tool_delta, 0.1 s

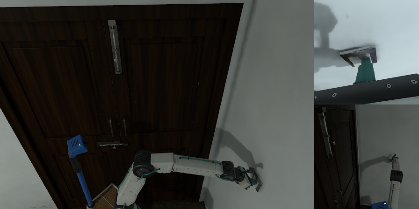R 544 1057 681, 81 58 7, 8 0 -100, 0. Camera 2318, 0 60 80, 100 0 0

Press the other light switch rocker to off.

R503500503500500500501
